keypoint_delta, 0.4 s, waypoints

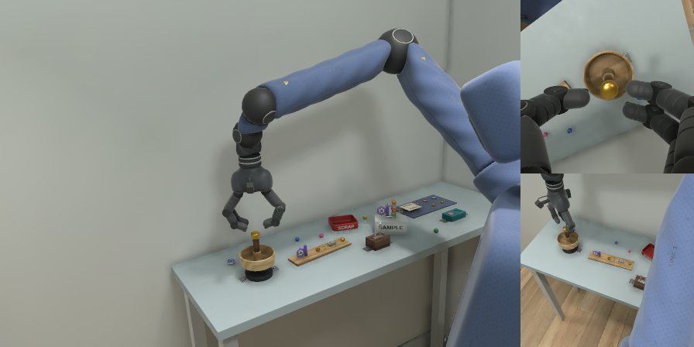R -54 506 1101, -1 100 0, -100 -1 9, 40, tips 0 -32 158, 15 31 160, -15 31 160. Camera 1505, -3 30 95, 100 8 0

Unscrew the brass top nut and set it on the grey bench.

R501534502504499499495499500t500500500i500499500m500499500
